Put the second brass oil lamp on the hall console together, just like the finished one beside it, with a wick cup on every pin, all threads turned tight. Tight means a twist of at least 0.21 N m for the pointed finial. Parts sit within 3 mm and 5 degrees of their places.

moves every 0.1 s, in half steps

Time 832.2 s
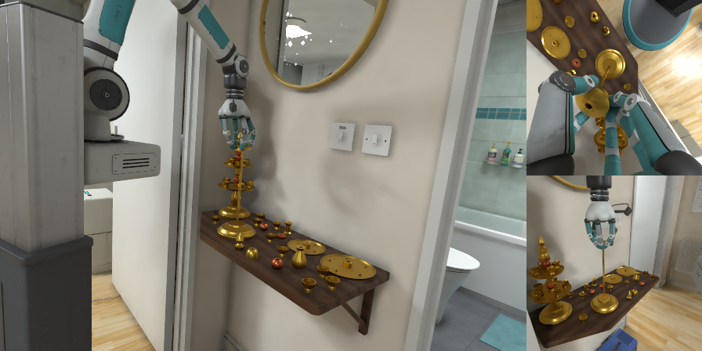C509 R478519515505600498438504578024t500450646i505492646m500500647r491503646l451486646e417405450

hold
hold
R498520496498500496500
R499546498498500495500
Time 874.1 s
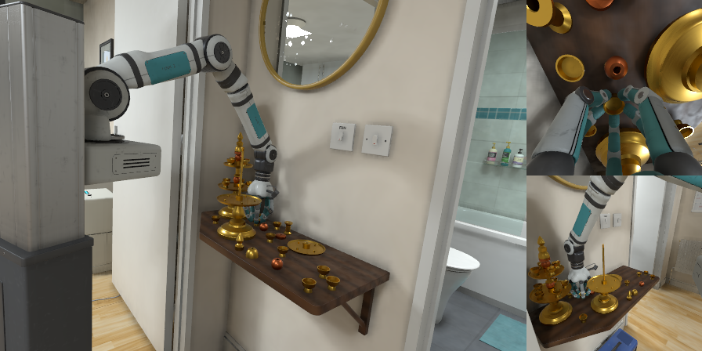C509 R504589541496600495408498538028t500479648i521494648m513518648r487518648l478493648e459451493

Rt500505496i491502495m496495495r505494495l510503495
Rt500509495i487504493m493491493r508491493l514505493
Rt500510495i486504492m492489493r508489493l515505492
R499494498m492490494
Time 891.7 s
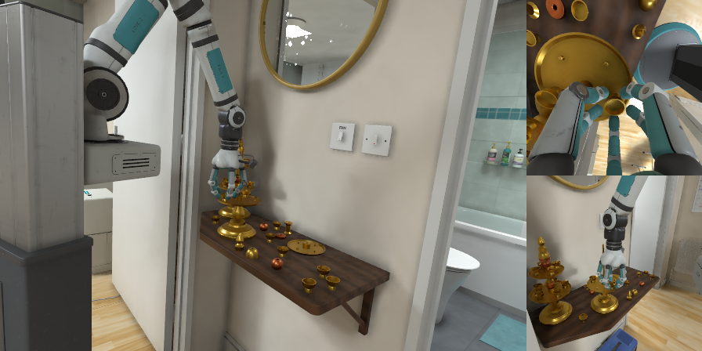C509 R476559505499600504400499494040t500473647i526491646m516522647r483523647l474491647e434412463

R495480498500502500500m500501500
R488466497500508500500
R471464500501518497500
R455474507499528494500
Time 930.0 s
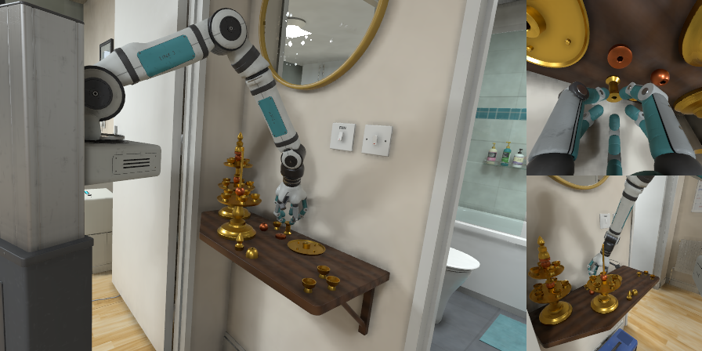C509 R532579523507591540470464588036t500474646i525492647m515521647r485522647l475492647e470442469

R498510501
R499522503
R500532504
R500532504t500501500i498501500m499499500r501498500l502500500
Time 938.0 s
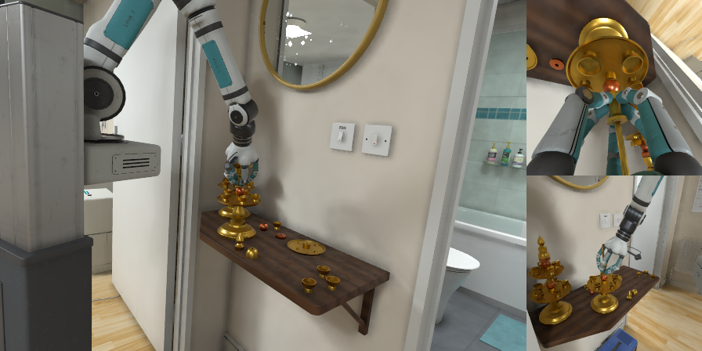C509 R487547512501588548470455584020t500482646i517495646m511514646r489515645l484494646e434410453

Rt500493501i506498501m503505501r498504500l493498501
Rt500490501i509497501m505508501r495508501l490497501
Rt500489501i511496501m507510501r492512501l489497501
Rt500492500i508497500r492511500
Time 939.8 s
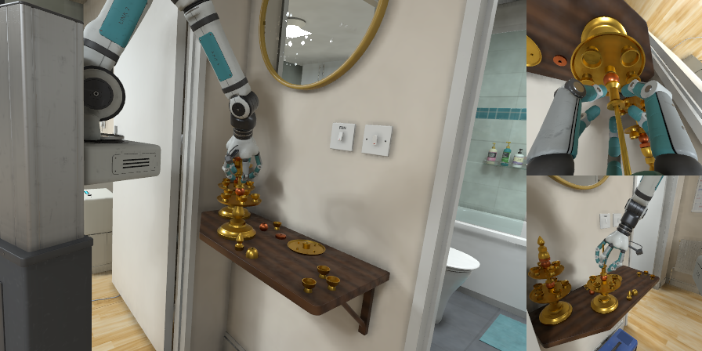C509 R487542511501588548470455584047t500468647i530490647m518525647r481526647l470490647e430407449

R546490436492500501500t500505500i495502500m497496500r503495500l505502500
R562528442487500499500m497496500
R573556461483500501500t500505500i495502500m497496500r503495500l505502500
R576568479480500500500t500501500i497501499m499498499r502498499l503501499
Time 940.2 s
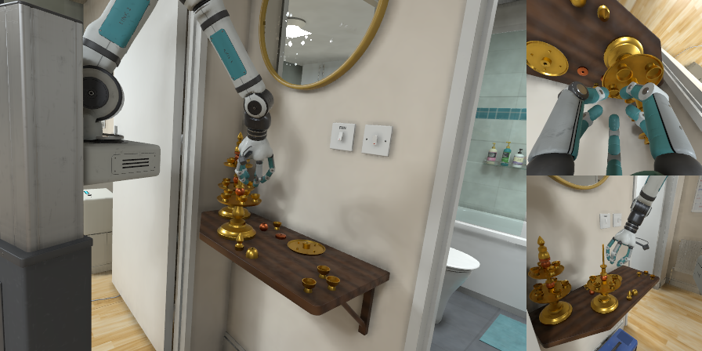C509 R500544498500591540470461587037t500473647i526492647m516522647r484521647l474492647e438410448

R577570490478500501500t500506497i491503496m494492496r506492496l509503496
R577568492478500499500t500502500i498500500m499498500r501499500l502500500
R577568492479500498500t500505498i493502497m496495497r504494497l507502497
R578568494479500498500t500508497i489503495m493491495r507491495l511503495
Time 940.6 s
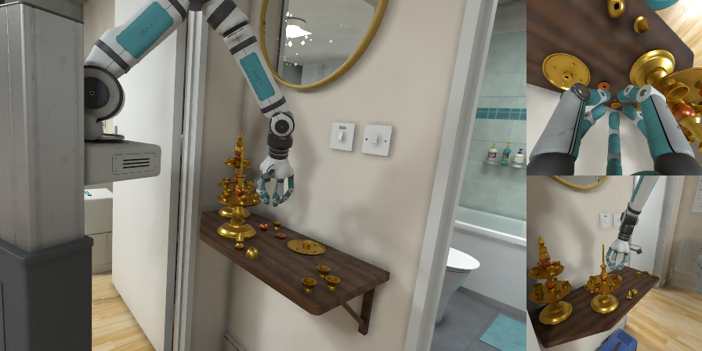C509 R515558496499596527470474592028t500477645i521493645m513517645r487517645l479493645e456422455

R578568494479500498500t500498501i502499501m501502501r499501501l498499501
R576568495479500498500t500501500i498501500m499498500r501498500l502501500
R574566494479502498500t500495503i508498504m505506504r495507504l492498504
R571562493479502498500
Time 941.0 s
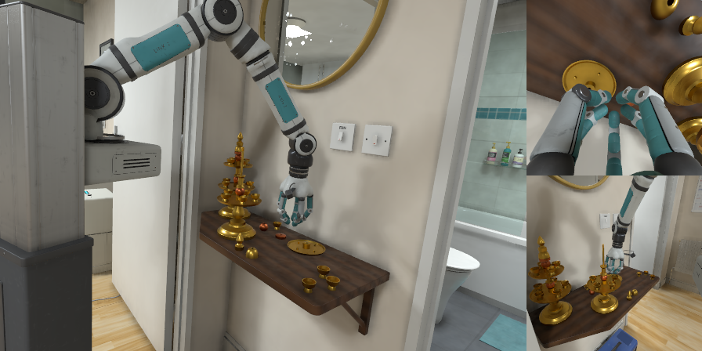C509 R534575494499599511470490595022t500479645i518494645m511515644r489514645l482494645e470438462

R560554493482500499500m503504502
R548544494487500499500
R530532498493500499500
R513524499497500497500
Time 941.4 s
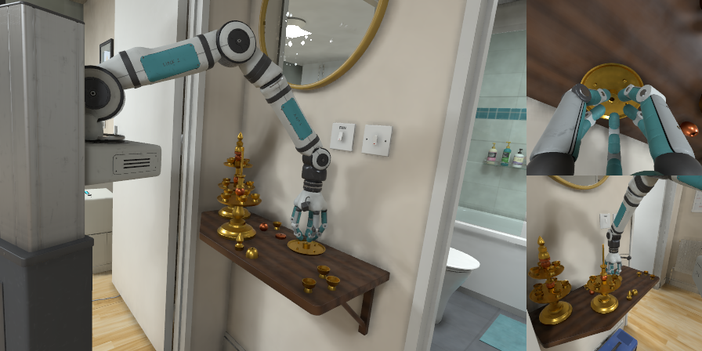C509 R545585493499600501470499596030t500477647i522493646m514519646r486519646l478493646e478451465

R502512499
hold
hold
R499496498500500500500
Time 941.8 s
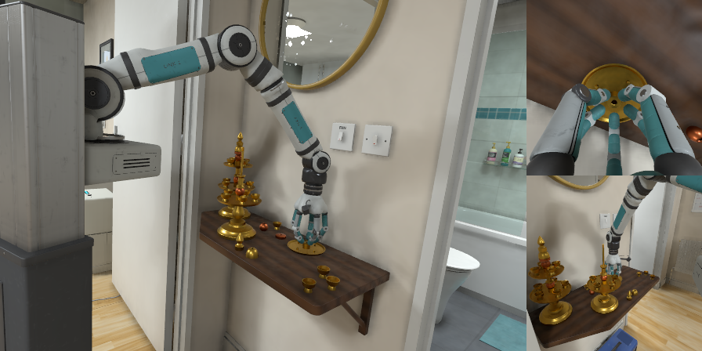C509 R545587493500600500470500595030t500477647i522493646m514519646r486519646l478493646e478452466

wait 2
R498498501
hold
R496498502
hold
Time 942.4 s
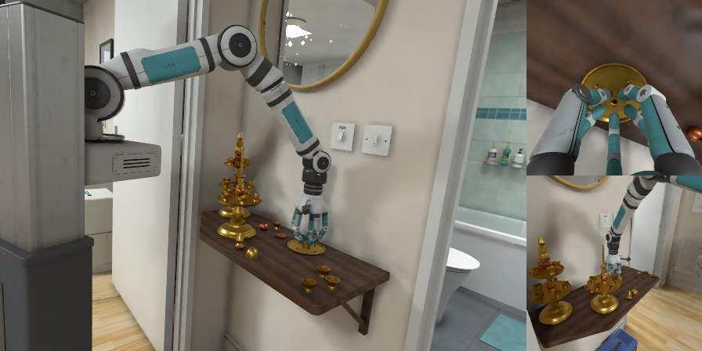C509 R545587493500600500470500595030t500477647i522493646m514519646r486519646l478493646e478453466

hold
hold
R498508501
R498518501t500502500i499500500m499499500r501499500l501500500
R497520499t500505500i496501500m497497500r503496500l504501500
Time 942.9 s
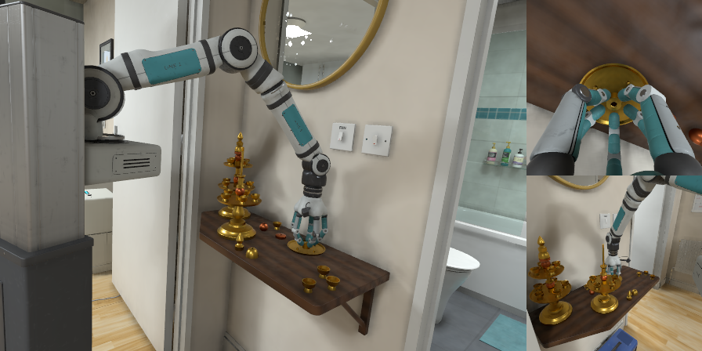C509 R545589493500600500470500595030t500477647i522493646m514519646r486519646l478493646e479454466

R499514498t500505500
R499506498t500505500i496501500m497496500r503496500l504501500
Rt500501500i495501500m497496500r503496500l505501500
Ri500499500m498496500r503496500
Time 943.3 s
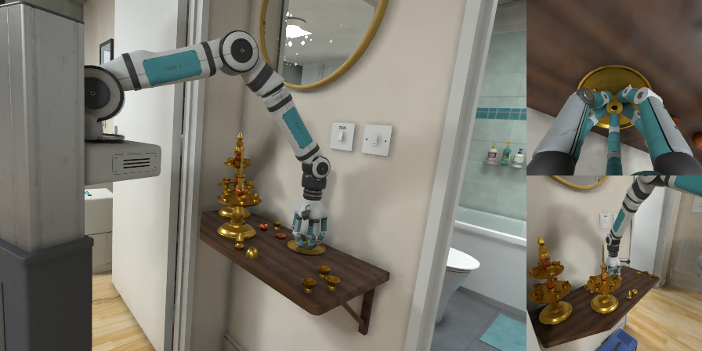C509 R546591493500600500470500595021t500481647i519494647m511515647r489515647l482494647e480456466

Ri501500500m501500500r500500499l505502500
R497500499t500509496i489504494m494491494r507491494l510503494
Rt500517491i478508487m487483487r512483487l519507487
R496496500t500517491i477507486m487483487r513483487l519506486
R494476501i479507487
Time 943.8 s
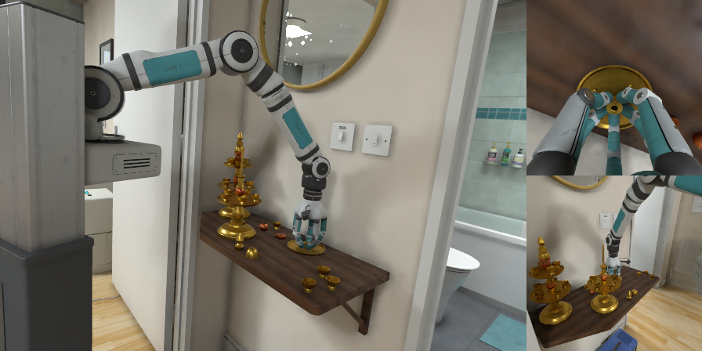C509 R545591493500600500470500595018t500483646i517495646m510514646r490513646l484496646e479455466

R490450502t500516491i478507487m487482487r514483487l520505487
R476422506500498500500t500518489i476508484m485480484r515480484l523506485
R459404511t500520488i473508482m484478482r517478482l525506483
R450396516500498500500t500520487i472509480m483477480r518478480l526506481
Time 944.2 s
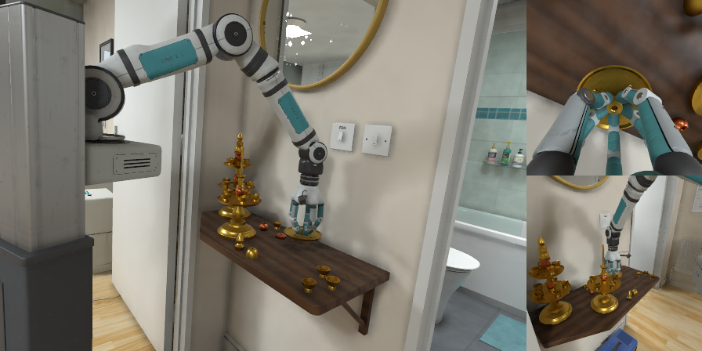C509 R541577495500600500469500595017t500483646i517495646m510514646r490513646l484496646e473444465

R446398517500496500500
R448400516501496502500r518478481
R448400516
R448398516501498502500
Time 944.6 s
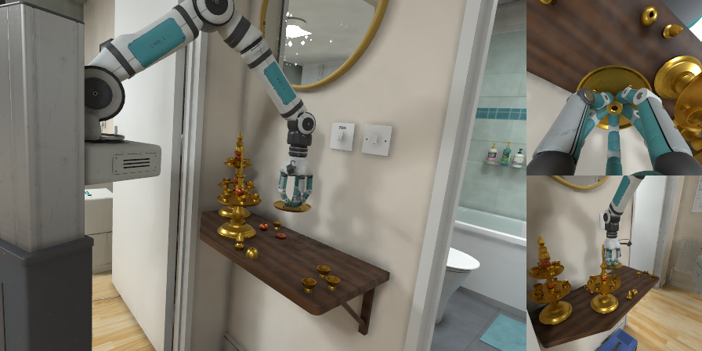C509 R531559498500600500468500595017t500483646i517495646m510514646r490513646l485496645e460428463

R448398516501496502500
R450398516499496503500
R450400516499496503500
R448400516501496502500
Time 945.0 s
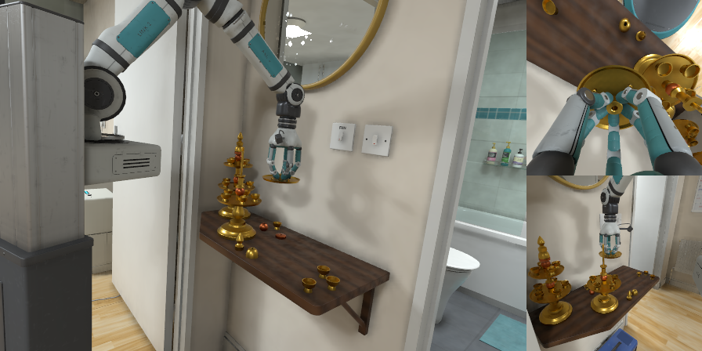C509 R519535501499600500465499594017t500483646i517495646m510514646r490513646l485496645e446416459

R446400515501496502500
R440404518
R434412523500496500500r519479481l526505482
R423430529
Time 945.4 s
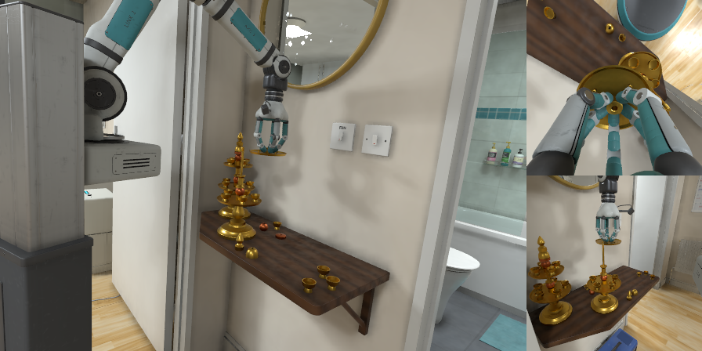C509 R506516506499600501463499593017t500483646i517495646m510514646r490513646l485496645e431409454

R416448533500496500500
R422472530
R434492525499498498500
R457510517
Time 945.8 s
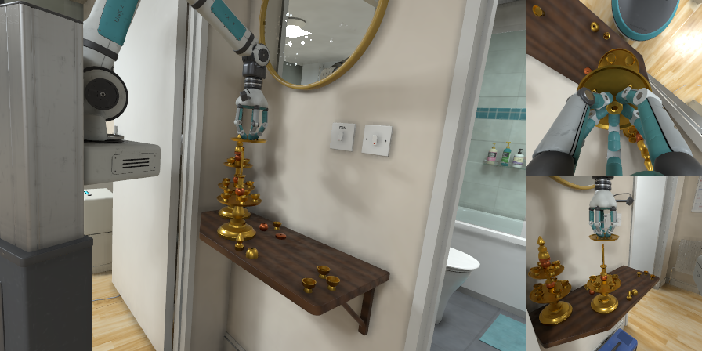C509 R490510512500600500461500592017t500483646i517495646m510514646r490513646l485495645e420405450

R478516510
R494510501
hold
hold
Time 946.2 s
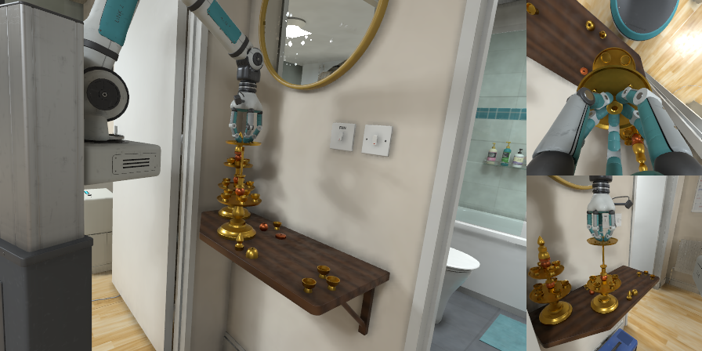C509 R487512513500600500461500592017t500483646i517495646m510514646r490513646l485495645e420405450

R499496498
hold
Rm483477481r519480481l527504482
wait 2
R500498496
hold
R500496496
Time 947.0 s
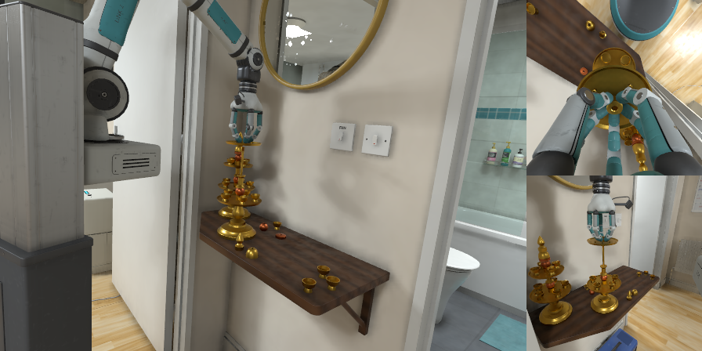C509 R487512513500600500461500592017t500483646i517495646m510514646r490513646l485495645e420405450

hold
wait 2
R498500496
R498504496
R498508496
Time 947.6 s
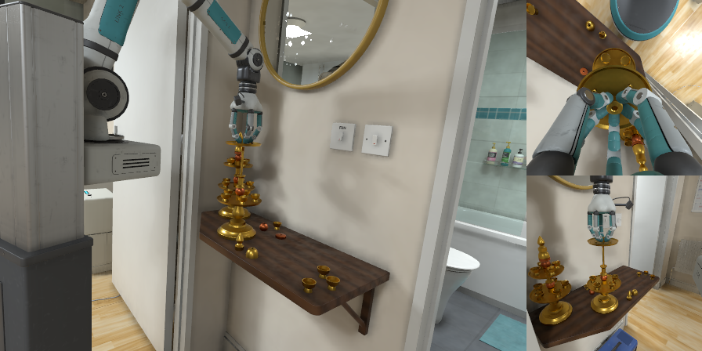C509 R487513513500600500461500592017t500483646i517495646m510514646r490513646l485495645e420405450

R498508496
R498508496
R499508498
R499506498r520480481l527503482
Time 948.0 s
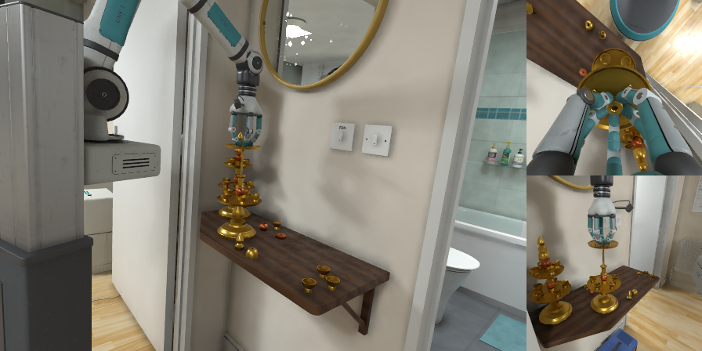C509 R487515513500600500461500592017t500483646i517495646m510514646r490513646l485495645e421405451

R498504496
hold
hold
R498520496
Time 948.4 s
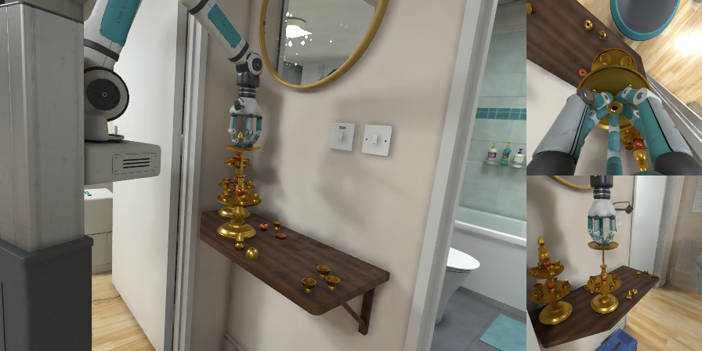C509 R487516513500600500461500592017t500483646i517495646m510514646r490513646l485495645e421406451

R499544498498502501500
R499562498499504503500
R498570496499506503500
R498564496
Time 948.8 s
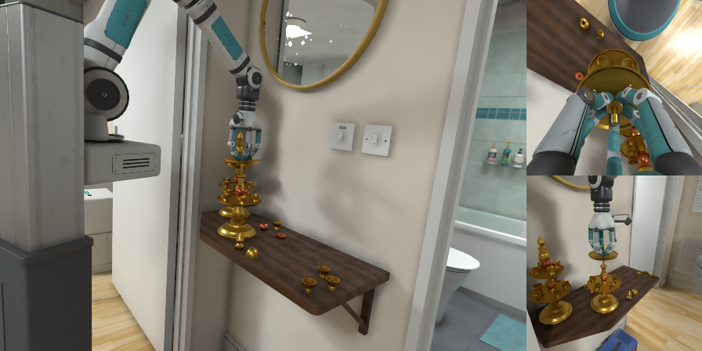C509 R487529513499600499463500593017t500483646i517495646m510514646r490513646l485495645e426408456

R498554496
R498536496i471509479r520481482
R498522496
R498508496
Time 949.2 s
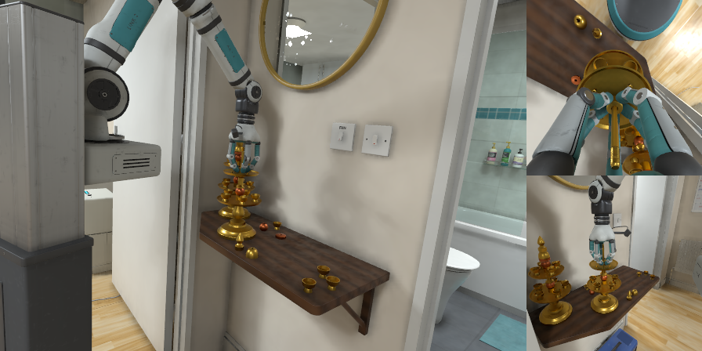C509 R487538513499600499464500593017t500483646i517494646m510514646r490513646l485495646e430410460

hold
hold
R498500496t500516491i478507485m487482486r515484487l521503487
Rt500505497i492503496m495494496r506495496l507501496
Rt500499500i501500500m500500501r500501500l500499500
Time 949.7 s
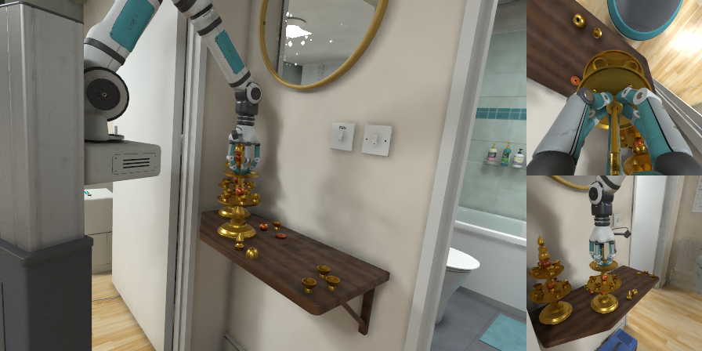C509 R487539513499600499464500593018t500483646i517494646m510514646r490513646l484495646e430410460

Rm501500500
Rt500499500m501500500r500500499l500500499
Ri500500499m500500499r500500499l500500499
Rt500497499i502499499m501502499r499502499l498499499
R499498498t500495500i505498500m503504499r497505500l495498500
Rm504505499r497506500l494497500
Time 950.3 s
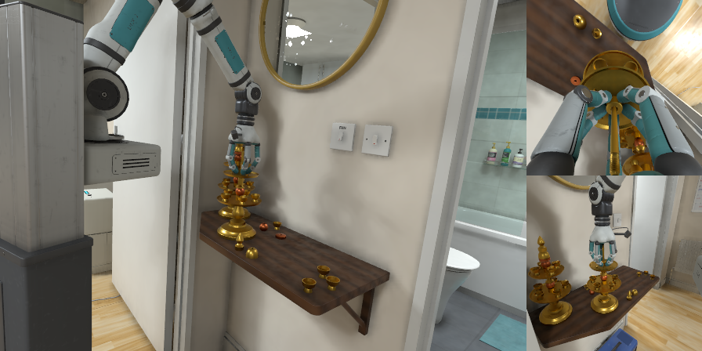C509 R487539513499600499464500593024t500480646i520494646m511516646r488516646l481494646e430410460

Ri503499501m503503501r498504501l496498501
hold
Rt500499500
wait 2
R499494498
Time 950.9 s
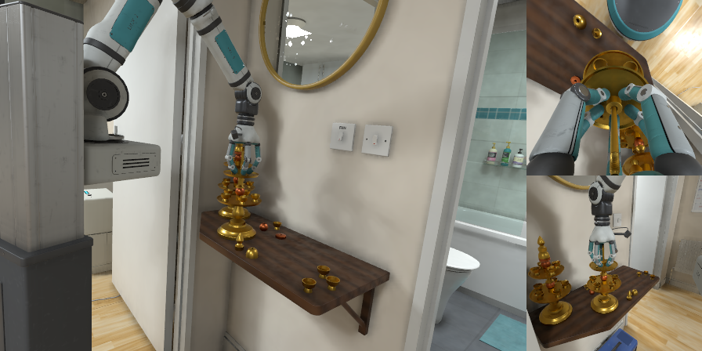C509 R487538513499600499464500593034t500476647i523492647m515520647r485520647l476492646e431410460

R499482498
R499464498
R499434498
R503410497t500498500i502499500m501502500r499501500l499500500
